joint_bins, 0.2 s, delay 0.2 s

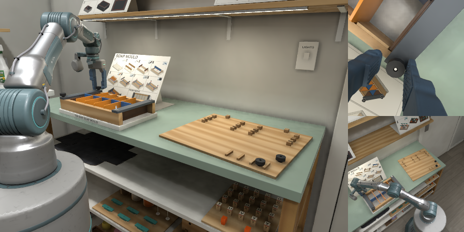R joints -22 51 52 0 77 13, 698 272 97, 1 0 -100, -15 99 0, 38. Torso joints 104. Base. Camera -398 -600 359, 89 34 -30, 35 -94 1

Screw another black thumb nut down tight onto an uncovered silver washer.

129 125 134 128 125 43 108 128 128 128 128
